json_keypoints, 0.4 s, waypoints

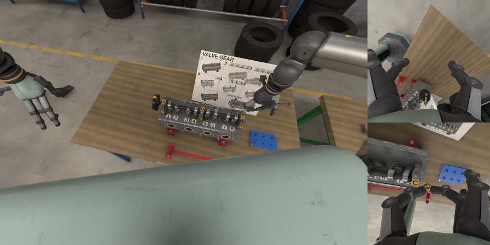R 410 -374 224, 0 0 -100, -7 -100 0, 7, tips 0 -15 129, 23 78 145, 0 10 131, -23 78 145. L 490 452 315, 0 1 -100, 99 16 0, 83, tips 0 52 145, 23 -102 130, 0 -49 146, -23 -102 129. Base. Camera 117 -8 783, 44 -6 -90, -13 -99 0
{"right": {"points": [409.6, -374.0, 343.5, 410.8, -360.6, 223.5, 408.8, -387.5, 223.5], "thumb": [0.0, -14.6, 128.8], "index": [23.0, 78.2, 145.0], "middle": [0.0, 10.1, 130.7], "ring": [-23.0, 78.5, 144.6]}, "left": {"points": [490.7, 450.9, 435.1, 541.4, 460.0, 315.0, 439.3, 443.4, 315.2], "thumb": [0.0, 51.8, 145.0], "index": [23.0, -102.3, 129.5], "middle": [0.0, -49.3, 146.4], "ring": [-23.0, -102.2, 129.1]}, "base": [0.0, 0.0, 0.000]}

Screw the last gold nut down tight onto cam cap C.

{"right": {"points": [425.1, -345.8, 346.4, 421.9, -335.9, 226.4, 427.6, -355.1, 226.4], "thumb": [0.0, -10.7, 126.7], "index": [23.0, 78.9, 144.5], "middle": [0.0, 4.6, 127.2], "ring": [-23.0, 78.9, 144.3]}, "left": {"points": [490.1, 450.6, 435.4, 541.1, 460.5, 315.4, 438.7, 442.5, 315.4], "thumb": [0.0, 51.6, 145.0], "index": [23.0, -101.8, 129.8], "middle": [0.0, -48.9, 146.4], "ring": [-23.0, -101.5, 130.0]}, "base": [0.3, 0.0, 0.000]}
